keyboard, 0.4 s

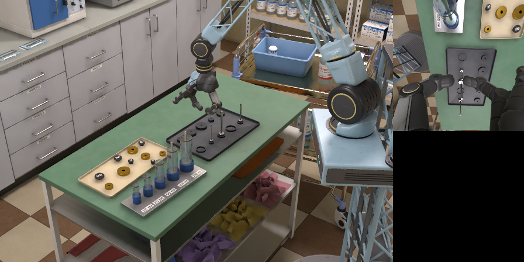R 26 1101 1894, 1 100 -1, -76 1 65, 16, tips 0 -21 158, 30 124 157, 0 19 161, -30 125 157. Camera 1300, 0 53 85, 100 0 0

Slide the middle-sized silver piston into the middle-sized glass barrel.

> d48 f12 w76
